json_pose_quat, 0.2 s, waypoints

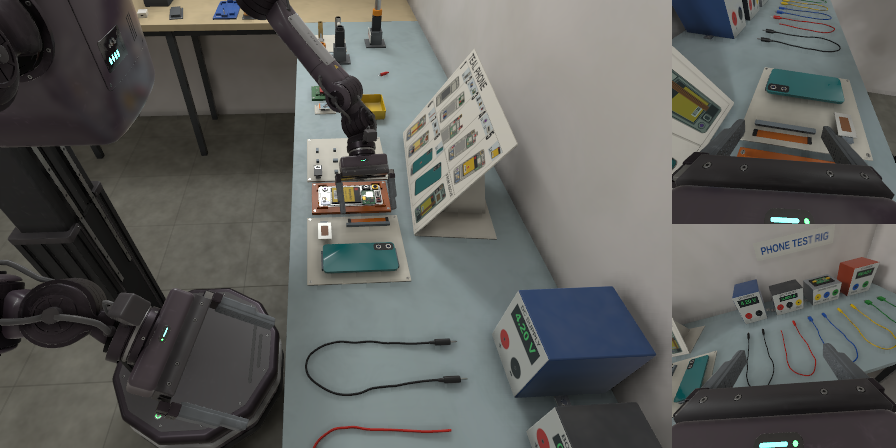R 322 -385 222, 88 -15 -46, -20 -98 -7, 110. L 524 74 37, 7 -81 -59, -100 -8 0, 110. Base. Camera 412 -585 681, 4 69 -73, 100 -5 0
{"right": {"position": [0.322, -0.385, 0.222], "rotation": [0.021, 0.847, -0.105, 0.521], "gripper": 0.110}, "left": {"position": [0.524, 0.074, 0.037], "rotation": [0.308, 0.657, -0.602, 0.333], "gripper": 0.110}, "base": [0.000, 0.000, 0.000]}

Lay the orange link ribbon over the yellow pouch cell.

{"right": {"rotation": [0.021, 0.846, -0.105, 0.522]}, "left": {"position": [0.526, 0.072, 0.033], "rotation": [0.323, 0.634, -0.620, 0.330]}}
